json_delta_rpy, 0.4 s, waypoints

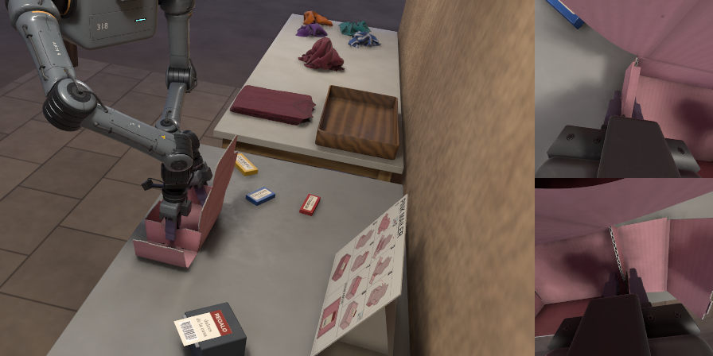R 436 -112 53, -1 0 -100, 43 -90 0, 22. L 358 110 23, 35 17 -92, 44 -90 0, 13. Base. Camera 1333 -995 1013, -48 71 -51, 78 62 12

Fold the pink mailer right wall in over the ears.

{"right": {"position": {"x": -1.2, "y": -0.7, "z": -12.9}, "rotation": {"roll": 0.1, "pitch": -0.6, "yaw": 0.0}, "grip": 0.00}, "left": {"position": {"x": -2.2, "y": -0.5, "z": -8.9}, "rotation": {"roll": 0.5, "pitch": -0.8, "yaw": -0.2}, "grip": 0.10}, "base": {"forward": 0.1, "left": 0.0, "turn_left": 0.0}}
